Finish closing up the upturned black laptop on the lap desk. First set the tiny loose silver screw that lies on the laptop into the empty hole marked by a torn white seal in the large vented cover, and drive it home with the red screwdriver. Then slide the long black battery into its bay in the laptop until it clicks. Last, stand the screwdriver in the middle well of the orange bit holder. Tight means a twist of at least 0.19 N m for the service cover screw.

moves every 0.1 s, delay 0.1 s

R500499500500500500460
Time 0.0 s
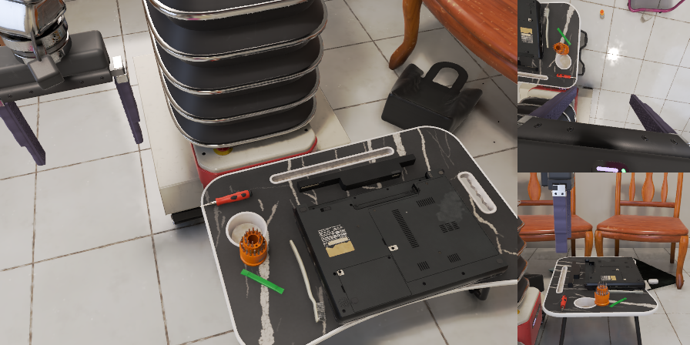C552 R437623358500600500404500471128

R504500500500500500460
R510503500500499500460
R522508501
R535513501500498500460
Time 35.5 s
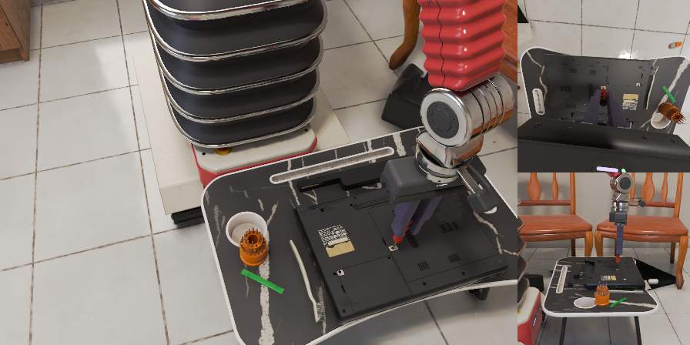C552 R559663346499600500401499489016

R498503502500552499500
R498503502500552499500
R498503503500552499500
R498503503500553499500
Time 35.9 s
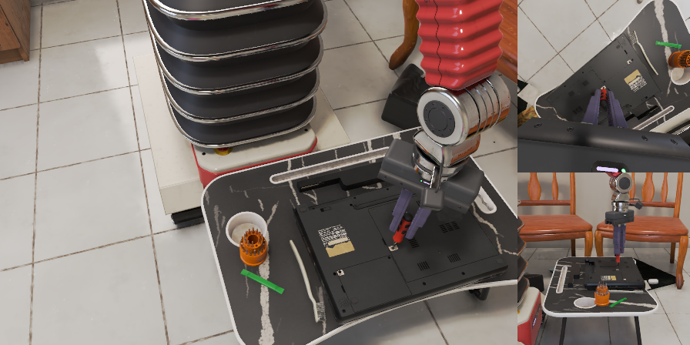C552 R558663346500600500418500557016

R499503503500553499500
R499503503500552499500
R500503503500552499500
R500503503500552499500
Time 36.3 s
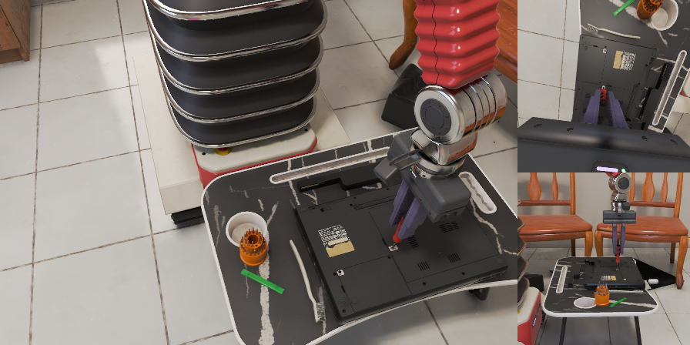C552 R558663346500600500477500597016

R500503503500552500500
R501503503500552499500
R501502503500551499500
R501500502500536499500
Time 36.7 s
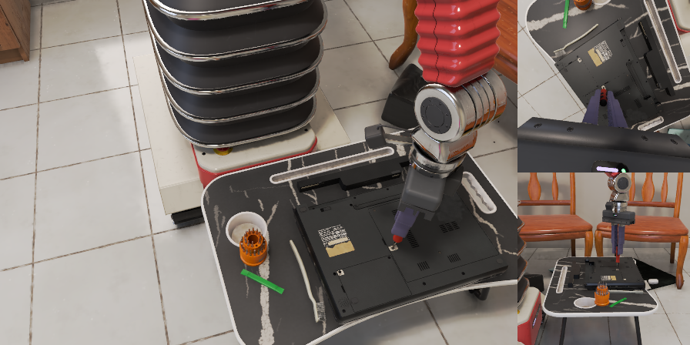C552 R558663347500600500547500588016

R500498501
R500497500500488500500
R499497499500465500500
R499498498500452500500
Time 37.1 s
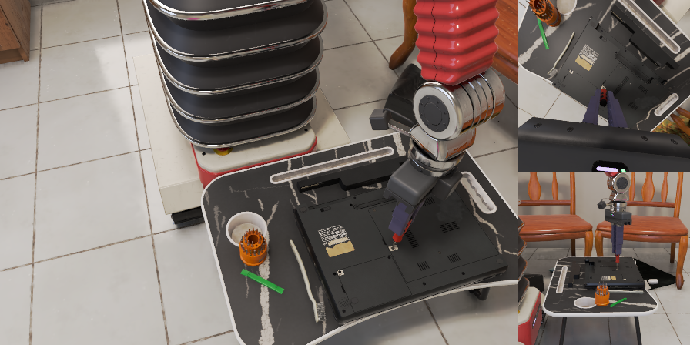C552 R558663348500600500567500574016

R499498498500449500500
R500499498500449500500
R500498498500449500500
R500499498500449501500
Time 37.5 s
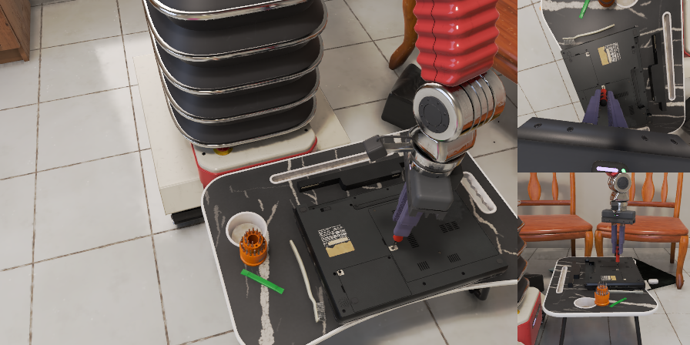C552 R558663347500600500504500600016

R501498498500448500500
R501499499500448500500
R501498498500449500500
R501499499499449500500
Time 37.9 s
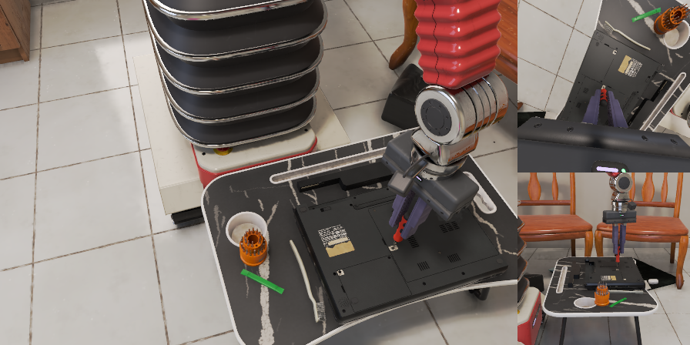C552 R558663346500600500437500578016

R502499499499448500500
R502499500500448500500
R502498500500449501500
R502498501500449500500
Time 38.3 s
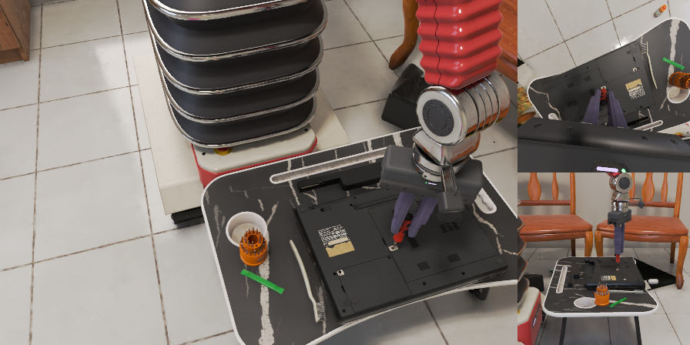C552 R559663346500600500401500516016

R502499501500448500500
R502499501500448500500
R502499502500449500500
R501498502499449500500
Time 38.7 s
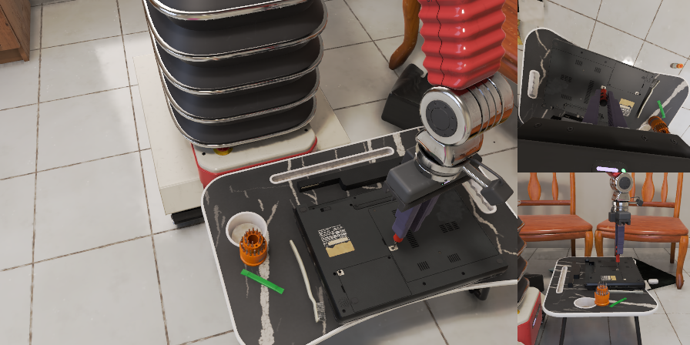C552 R559663346500600500415500447016

R501498502499448500500
R501499502500448500500
R501499502500449501500
R500499502500449500500
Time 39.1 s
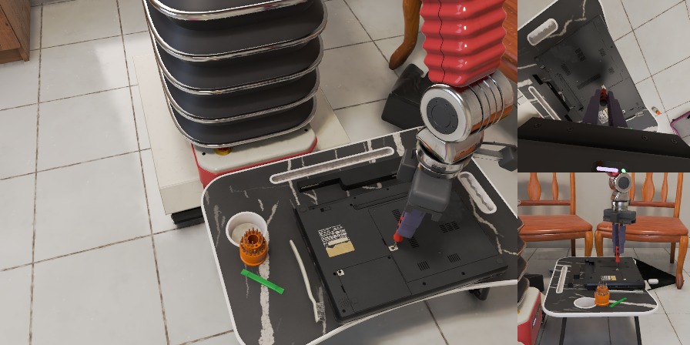C552 R560663347500600500472500404016

R500498502499448500500
R499498502500448500500
R499498502500448500500
R499499502500449500500
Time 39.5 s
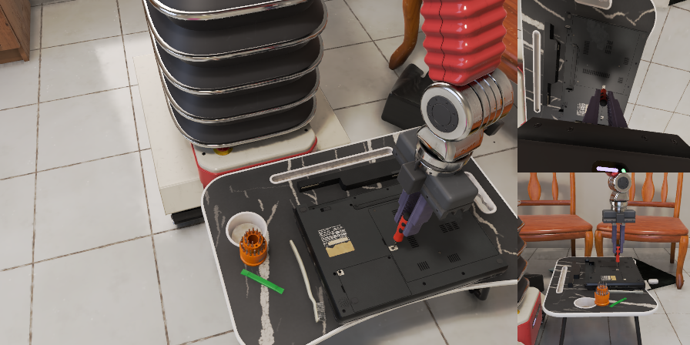C552 R560663347500600500542500409016

R498499501499449500500
R498498501499449500500
R498498501500449500500
R498499501500448500500
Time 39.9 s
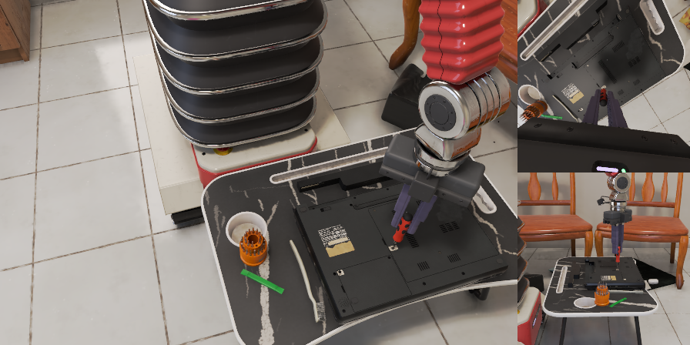C552 R559663348500600500592500460016

R498499500500448500500
R498499500500461500500
R499498500500481500500
R500499500500495500500
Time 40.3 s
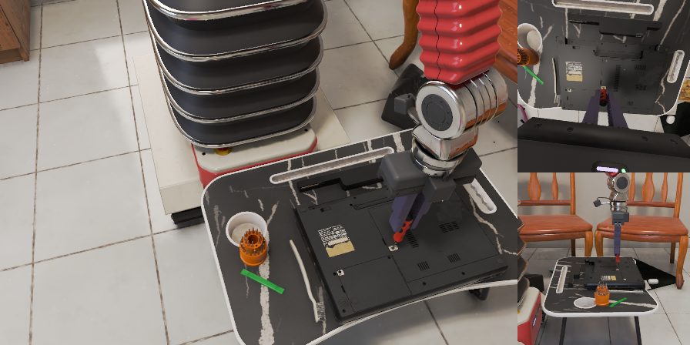C552 R559663348500600500597500526016

R500498500
hold
R500499500
R500502500
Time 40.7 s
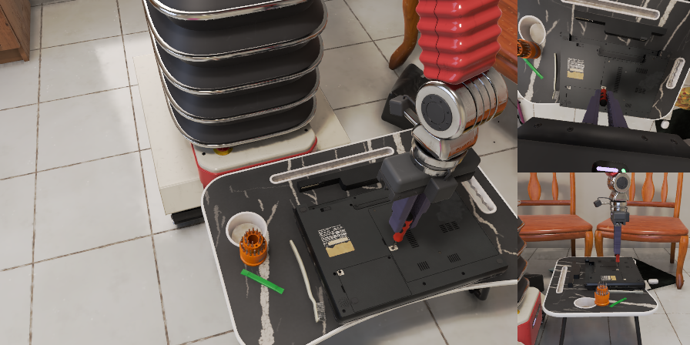C552 R558663348500600500595500530016

R500504500500504500500
R500503500500522500500
R501503501500540500500
R501503501499550500500
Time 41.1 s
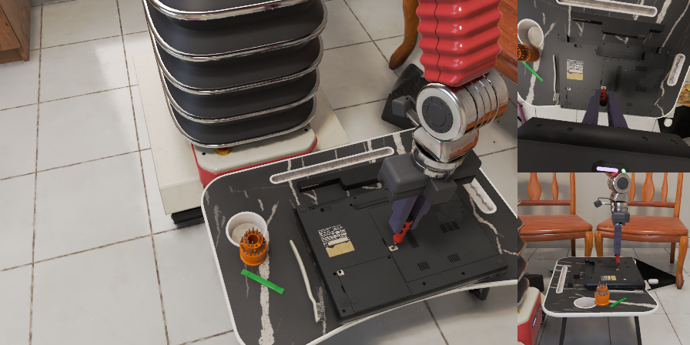C552 R559663348500600500598500519016

R501503501500552500500
R501503500500552500500
R501503500500552500500
R501503500500552500500
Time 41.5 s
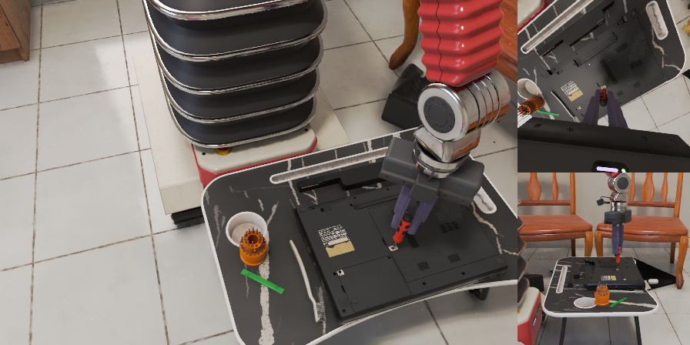C552 R559663348500600500587500451016

R500503500500552500500
R500503500500552500500
R500503500500553500500
R500503500500553500500
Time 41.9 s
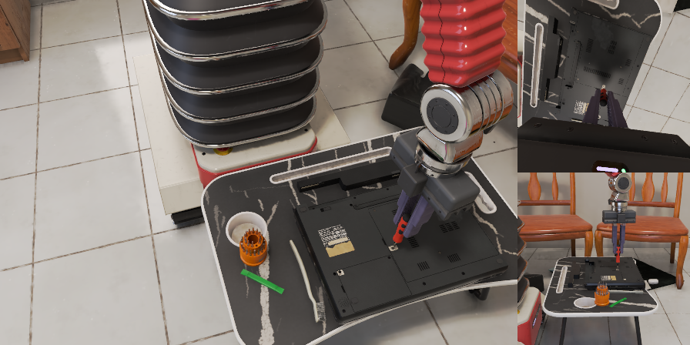C552 R560663347500600500533500406016

R499503500500552499500
R499503500500552499500
R499503500500552499500
R499503500500552500500
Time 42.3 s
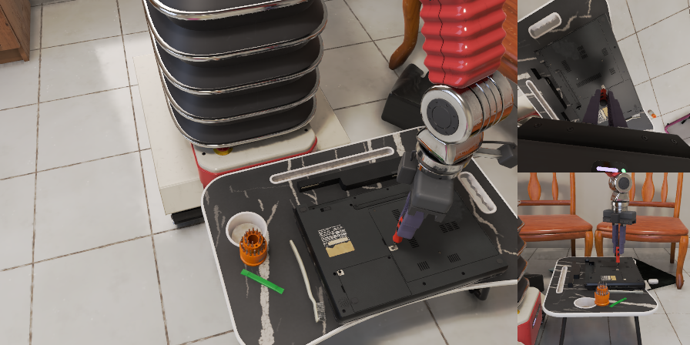C552 R560663346500600500462500407016

R499503500500552499500
R498503500500553499500
R498503500500553499500
R498503501500552499500
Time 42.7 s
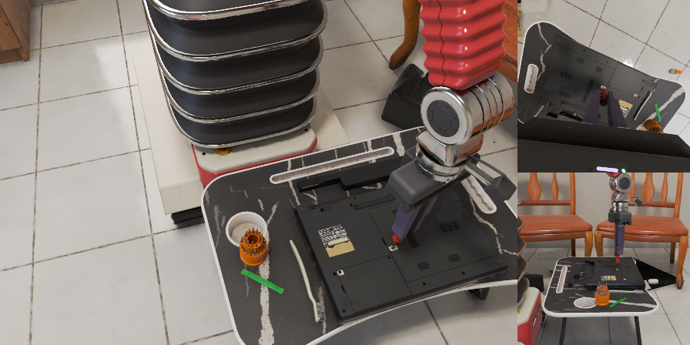C552 R559663346499600500410499456016

R498503501500552499500
R498503501500552499500
R498503501500552499500
R498503502500552499500
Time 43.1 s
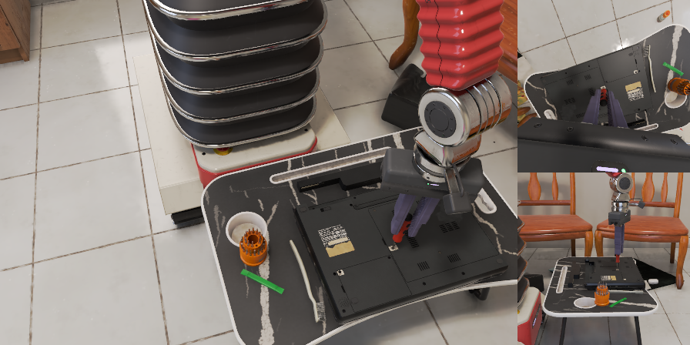C552 R558663346499600500403499526016

R499503502499553499500
R499503502499553500500
R499503502500552500500
R499503502500552499500
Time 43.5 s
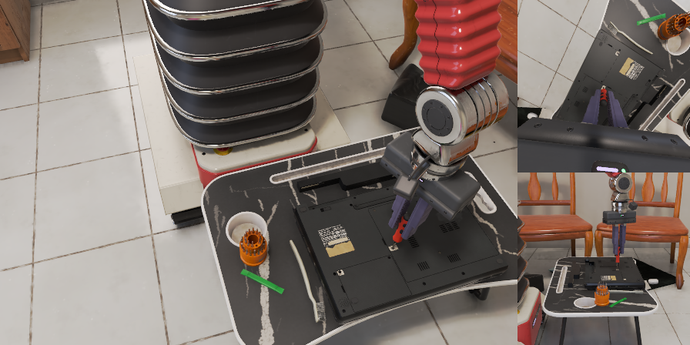C552 R558663346499600500445500584016

R499503503499552499500
R500503503499552499500
R500503503500552500500
R500503502500553500500
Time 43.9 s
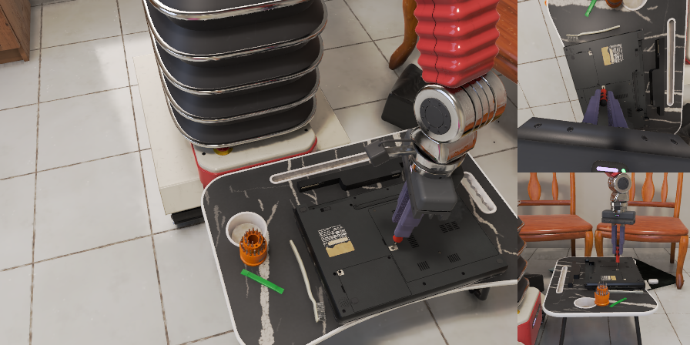C552 R558663347500600500514500599016

R500503502500550499500
R500500502500534499500
R500498501500513500500
R500498500500485500500
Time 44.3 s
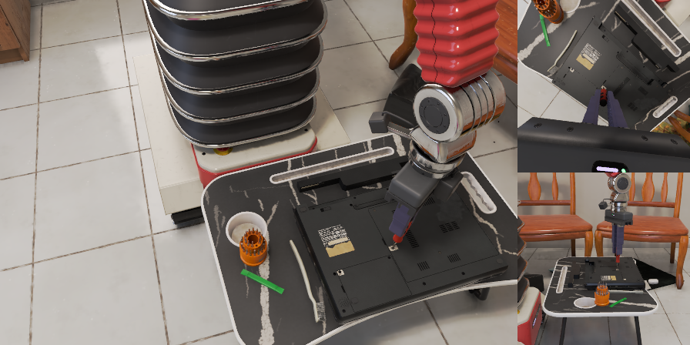C552 R558663347500600500570500571016

R499497499500463500500
R499498499500452500500
R500498498500449500500
R500499498500449500500
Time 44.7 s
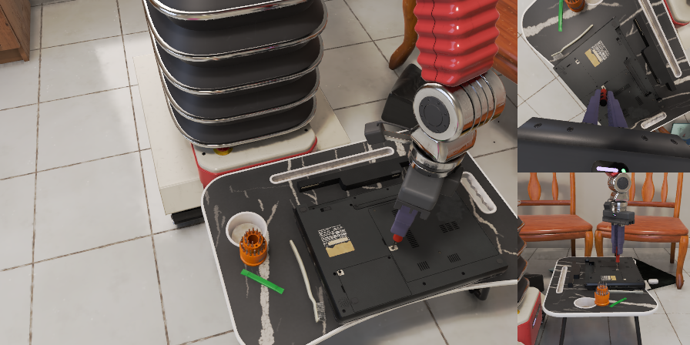C552 R558663347500600500537500593016

R500498498499449500500
R500498498499449500500
R501498499500448500500
R501499499500448501500
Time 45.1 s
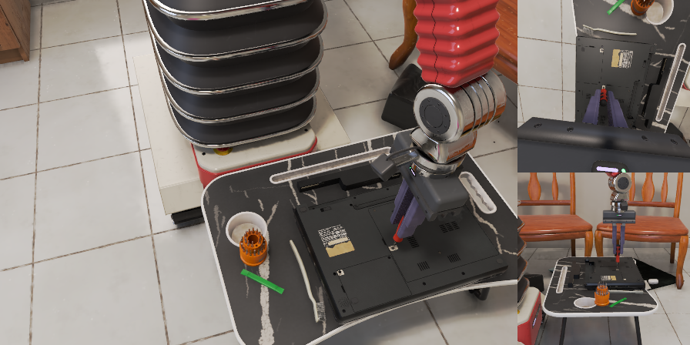C552 R558663346500600500467501594016

R501499499500449500500
R501499499500449500500
R501498499500449500500
R502498500500448500500
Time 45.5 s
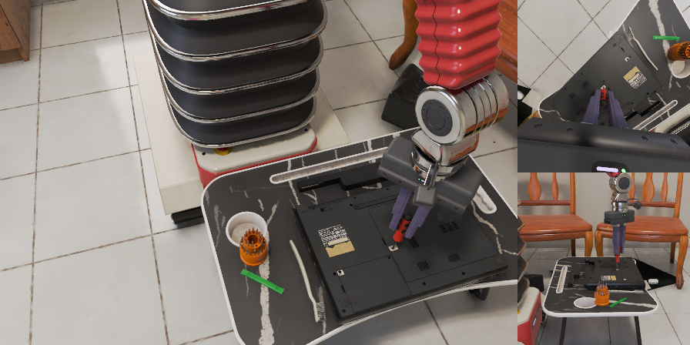C552 R558663346500600500413500549016

R502499500500448500500
R502499501500448501500
R501499501499449501500
R501498501499449500500
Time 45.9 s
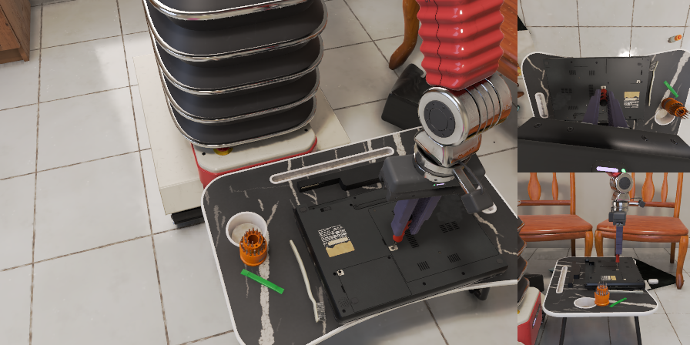C552 R559663346500600500402500479016

R501499501500449500500
R502499501500448500500
R501499502500448500500
R501498502500448500500
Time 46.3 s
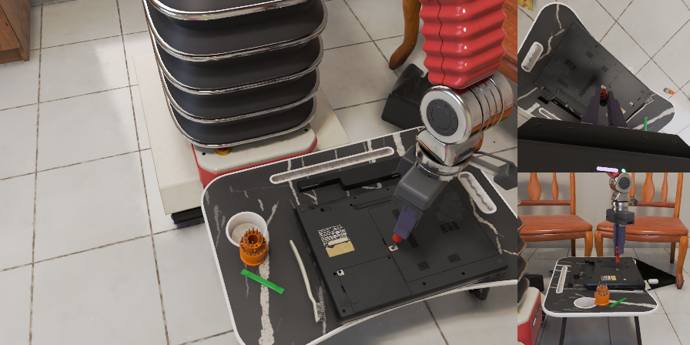C552 R560663346500600500441500419016

R500498502500449500500
R500499502500449500500
R499499502499449500500
R500499502499448500500
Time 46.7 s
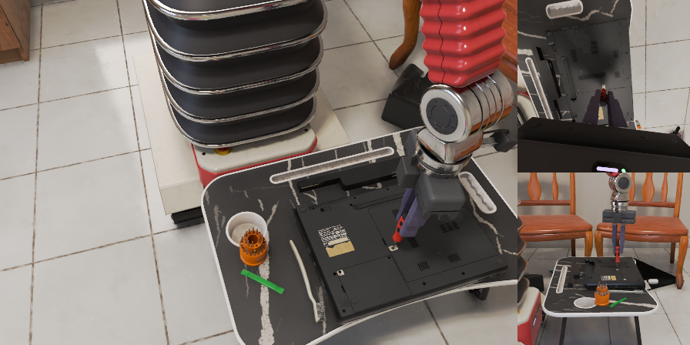C552 R560663347500600500509500400016

R500498502500448500500
R499498501500449501500
R498498501500449500500
R498498501500448500500
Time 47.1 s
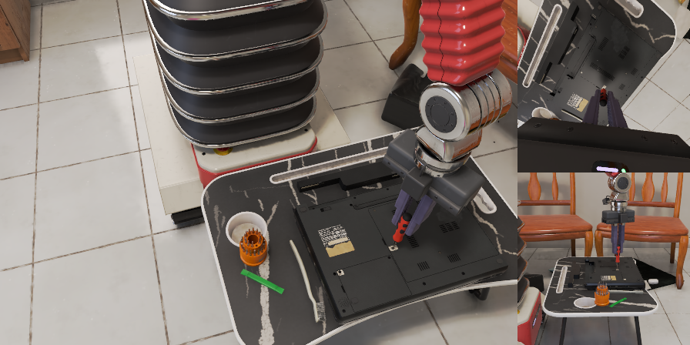C552 R559663348500600500573500431016

R498499501500448500500
R498499500500449500500
R498499500500449500500
R499498500500463500500
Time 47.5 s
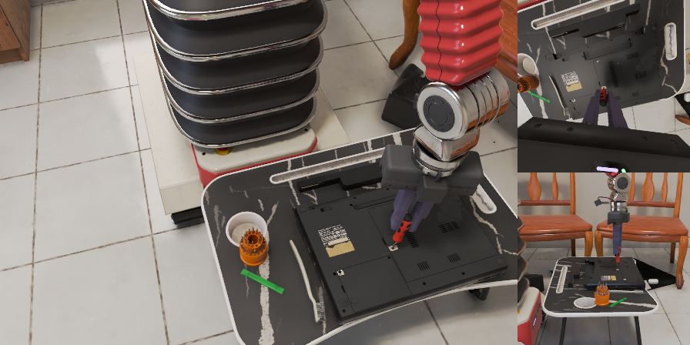C552 R559663348500600500600500497016

R500498500500482500500
hold
hold
R499501501
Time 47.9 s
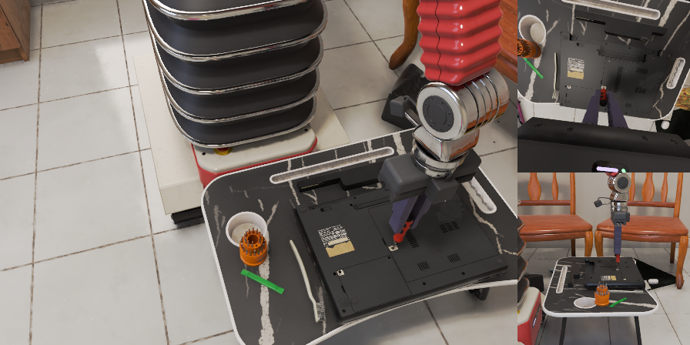C552 R559663348500600500595500530016

R500503501499504500500
R501503501499520500500
R501502501500539500500
R501502500500549499500
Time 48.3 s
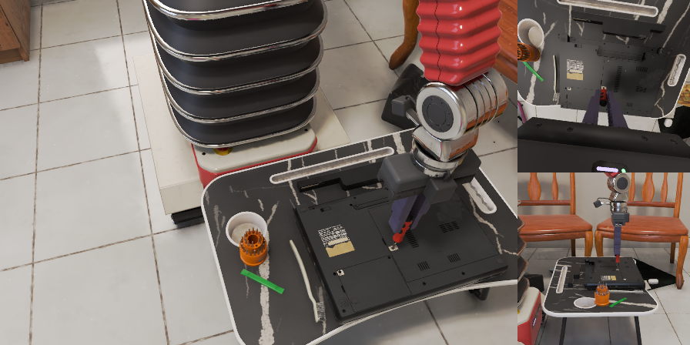C552 R559663348500600500598501520016

R501502500500552499500
R502502500500552500500
R501502500500552500500
R501502499500552500500
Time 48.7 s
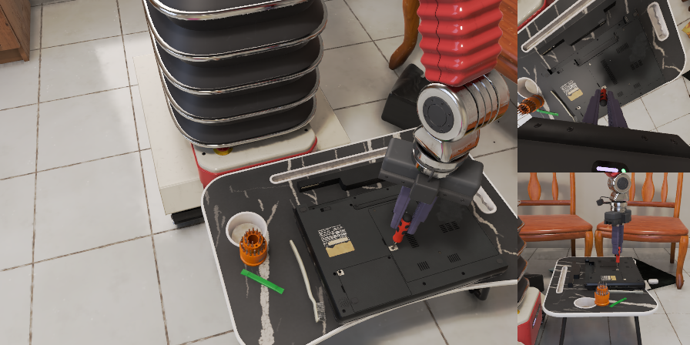C552 R559663348500600500588500453016

R501502499500553500500
R501502499500553500500
R500502499499552500500
R499502499499552499500
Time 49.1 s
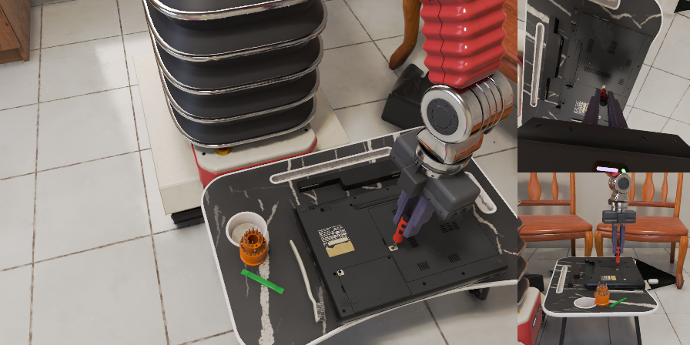C552 R560663347500600500534500406016

R499502499500552500500
R499502499500552500500
R499502499500552500500
R498502500500553499500
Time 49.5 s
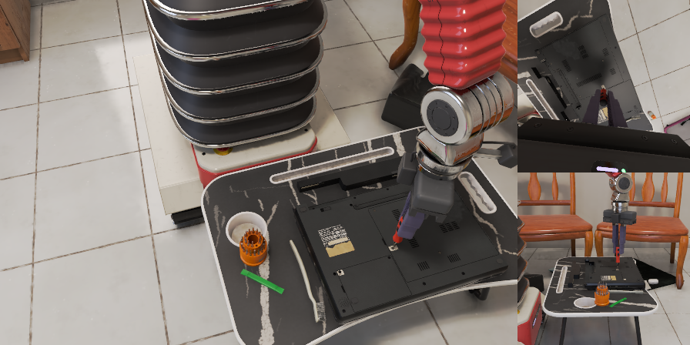C552 R560663346500600500464500407016

R498502500500553499500
R498502500500552500500
R498502500500552500500
R498502501500552500500
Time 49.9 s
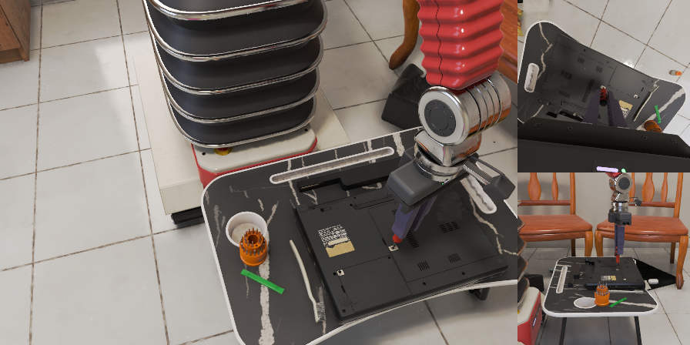C552 R559663346500600500411500454016

R498502501500553499500
R498502501500552499500
R498502501500552499500
R498502502500552499500
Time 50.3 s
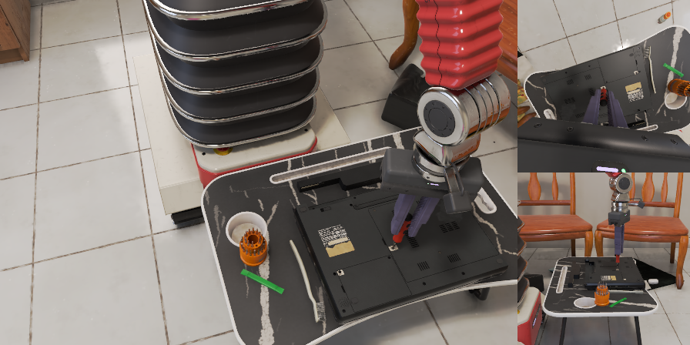C552 R558663346500600500403500525016

R498502502500553499500
R498502502500553499500
R499502502500552499500
R499502503500552499500
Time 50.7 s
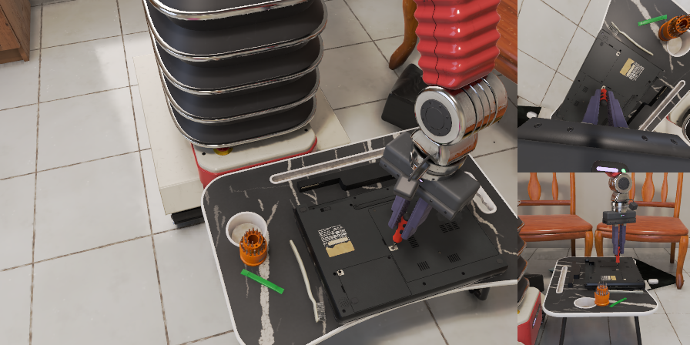C552 R558663346500600500444500583016

R500502503500552500500
R500502503500553500500
R500502503500553499500
R500502502500552499500
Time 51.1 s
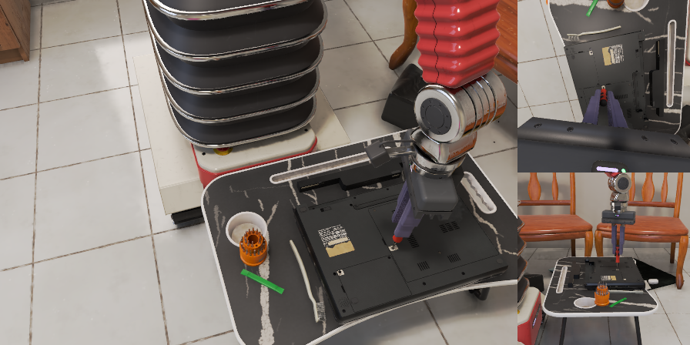C552 R558663347499600500513500599016

R501502502500551499500
R501500502500536500500
R501498501
R500497500500488500500
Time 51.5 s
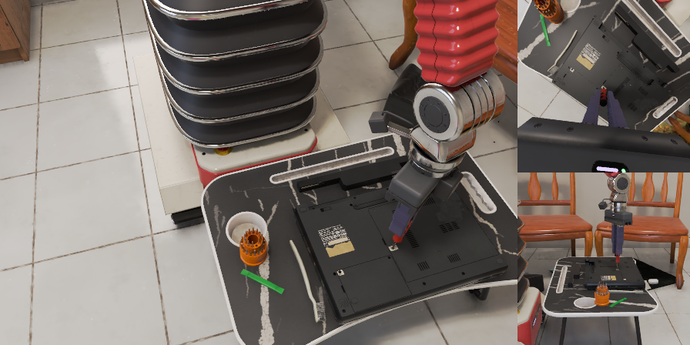C552 R558663348500600500570500571016

R499497499500465500500
R499498498500452500500
R499498498500449500500
R499498498500449500500
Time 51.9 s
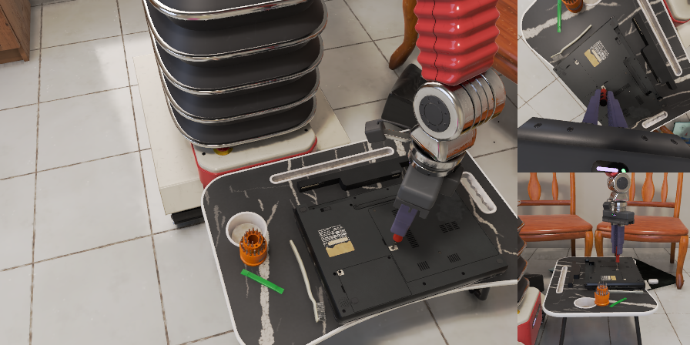C552 R558663347500600500539500592016

R499498499500449500500
R500499499500448500500
R501499499500448501500
R501499498500449501500
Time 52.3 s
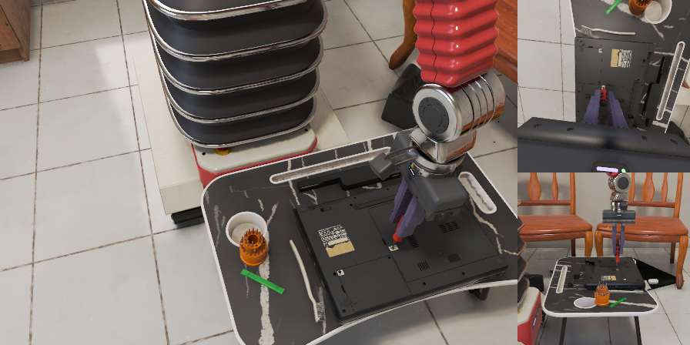C552 R558663347500600500469500595016

R501498498500449500500
R501498498500449500500
R502499499499448500500
R502499500499448500500
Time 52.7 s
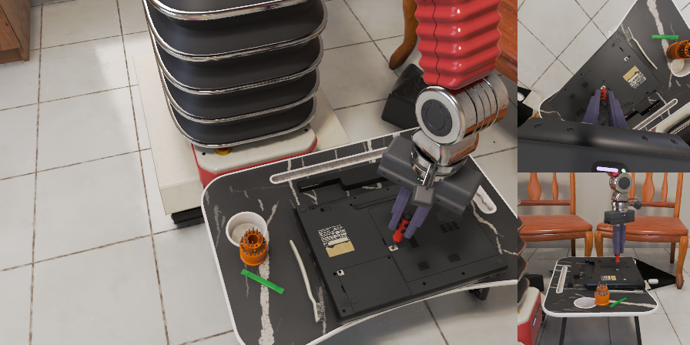C552 R558663346500600500414500551016

R501499501500448500500
R502498500500449500500
R502498500500449501500
R502499501500449501500
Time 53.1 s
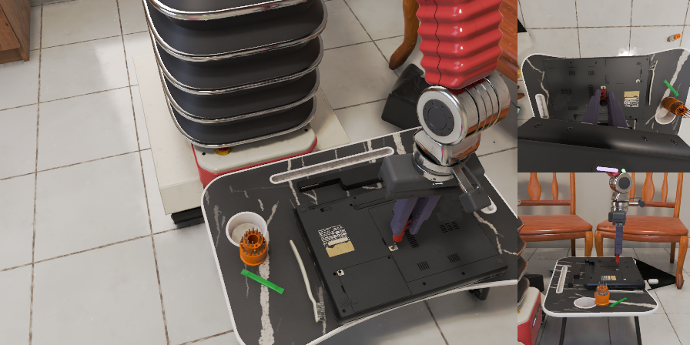C552 R559663346500600500402500481016

R501499502500448500500
R501499502500448500500
R501498501499449500500
R501499502499449500500
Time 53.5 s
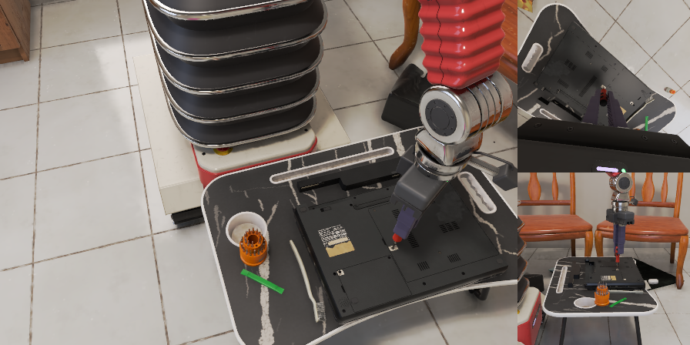C552 R559663346500600500439500420016

R501499502500448500500
R500498502500448501500
R500498502500449501500
R500499502500449500500
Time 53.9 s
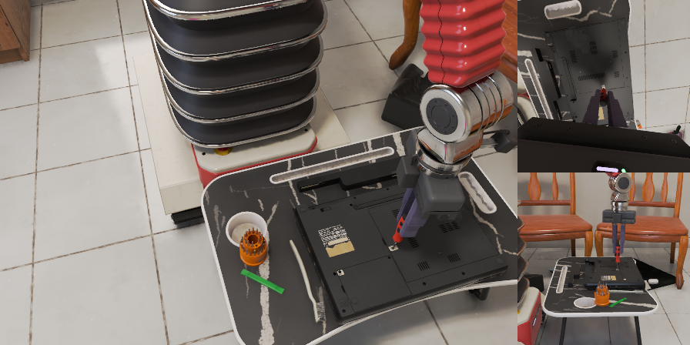C552 R560663347500600500507500400016

R499499502500448500500
R499498501500448500500
R499498501499449500500
R499498501500449500500
